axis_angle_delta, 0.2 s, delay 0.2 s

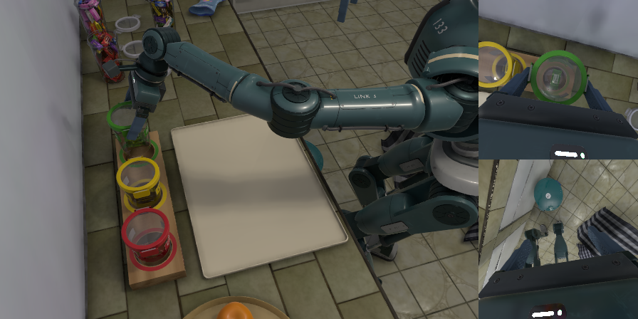R 371 -189 194, 0 0 -100, 0 -100 0, 110. L 676 457 151, 35 35 -87, 70 -71 -1, 98. Base. Camera 146 897 772, 31 -56 -77, -88 -48 0

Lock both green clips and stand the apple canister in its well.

right position: 0.0 0.0 0.0
left position: 0.0 0.0 -1.1; rotation: 0.30 -0.91 -0.28 0.2; gripper: 8.8
base: 0.0 0.0 0.0
